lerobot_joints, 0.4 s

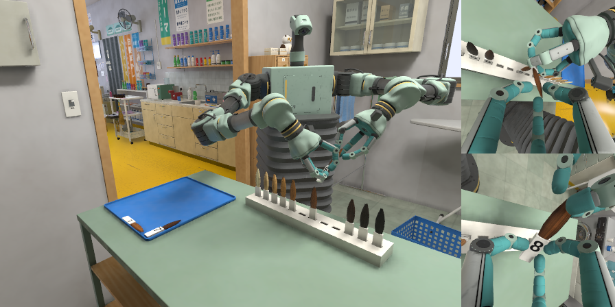R joints 66 35 -56 95 111 -87 55, 567 -75 185, 17 61 -77, 89 24 39, 21, tips 0 -24 132, 13 10 131, -12 10 130. L joints 87 33 -85 98 124 -59 161, 525 -17 235, 5 -72 -69, -7 -69 72, 21, tips 0 17 147, 17 -9 147, -17 -10 147. Torso joints 435. Base. Camera 1293 -414 487, -95 8 -29, 10 99 -3
{"right_j1.pos": 65.5, "right_j2.pos": 35.2, "right_j3.pos": -56.2, "right_j4.pos": 95.4, "right_j5.pos": 111.3, "right_j6.pos": -87.0, "right_j7.pos": 54.7, "right_grip.pos": 15, "right_thumb_x.pos": 0.0, "right_thumb_y.pos": -23.9, "right_thumb_z.pos": 132.2, "right_index_x.pos": 12.7, "right_index_y.pos": 10.5, "right_index_z.pos": 130.9, "right_middle_x.pos": -12.4, "right_middle_y.pos": 9.8, "right_middle_z.pos": 129.9, "left_j1.pos": 86.8, "left_j2.pos": 33.2, "left_j3.pos": -85.0, "left_j4.pos": 97.9, "left_j5.pos": 123.7, "left_j6.pos": -59.4, "left_j7.pos": 160.6, "left_grip.pos": 15, "left_thumb_x.pos": 0.0, "left_thumb_y.pos": 17.5, "left_thumb_z.pos": 146.8, "left_index_x.pos": 16.7, "left_index_y.pos": -9.4, "left_index_z.pos": 147.0, "left_middle_x.pos": -16.5, "left_middle_y.pos": -9.6, "left_middle_z.pos": 146.9, "t1.pos": 435.1, "forward.pos": 0.0, "left.pos": 0.0, "turn_left.pos": 0.0}

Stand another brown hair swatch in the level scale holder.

{"right_j1.pos": 65.5, "right_j2.pos": 35.2, "right_j3.pos": -56.2, "right_j4.pos": 95.6, "right_j5.pos": 111.3, "right_j6.pos": -87.0, "right_j7.pos": 54.8, "right_grip.pos": 5, "right_thumb_x.pos": 0.0, "right_thumb_y.pos": -17.2, "right_thumb_z.pos": 129.0, "right_index_x.pos": 10.7, "right_index_y.pos": 4.5, "right_index_z.pos": 127.9, "right_middle_x.pos": -12.4, "right_middle_y.pos": 6.8, "right_middle_z.pos": 128.9, "left_j1.pos": 85.7, "left_j2.pos": 29.0, "left_j3.pos": -86.0, "left_j4.pos": 93.7, "left_j5.pos": 121.9, "left_j6.pos": -58.6, "left_j7.pos": 160.5, "left_grip.pos": 0, "left_thumb_x.pos": 0.0, "left_thumb_y.pos": 9.5, "left_thumb_z.pos": 146.8, "left_index_x.pos": 8.3, "left_index_y.pos": -4.7, "left_index_z.pos": 147.1, "left_middle_x.pos": -8.6, "left_middle_y.pos": -4.9, "left_middle_z.pos": 147.0, "t1.pos": 435.1, "forward.pos": 0.0, "left.pos": 0.0, "turn_left.pos": 0.0}
